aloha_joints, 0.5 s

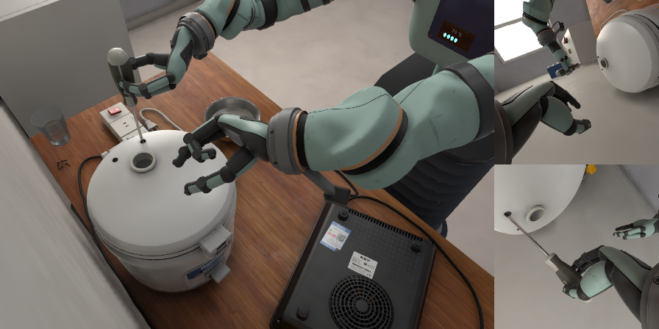R joints 51 47 -17 101 36 -54 -43, 683 -271 396, 89 -44 -4, 44 89 -8, 23, tips 12 20 104, 20 56 105, 5 56 105. L joints 127 24 -137 47 37 37 18, 723 -46 427, 85 -25 -47, 28 96 0, 15, tips 13 -20 104, 13 -59 105, 5 -37 62. Torso joints 241. Camera 834 185 778, -39 -45 -80, -76 65 1
[2.217, 0.412, -2.397, 0.822, 0.639, 0.649, 0.320, 0.19, 0.013, -0.020, 0.104, 0.013, -0.059, 0.105, 0.005, -0.037, 0.062, 0.886, 0.817, -0.290, 1.758, 0.626, -0.936, -0.748, 0.29, 0.012, 0.020, 0.104, 0.020, 0.056, 0.105, 0.005, 0.056, 0.105, 0.241]

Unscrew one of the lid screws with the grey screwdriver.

[2.218, 0.411, -2.398, 0.821, 0.638, 0.650, 0.321, 0.19, 0.013, -0.020, 0.104, 0.012, -0.059, 0.105, 0.005, -0.037, 0.063, 0.920, 0.646, -0.271, 1.751, 0.364, -1.198, -0.566, 0.11, 0.015, 0.036, 0.100, 0.019, 0.049, 0.103, 0.004, 0.050, 0.103, 0.241]
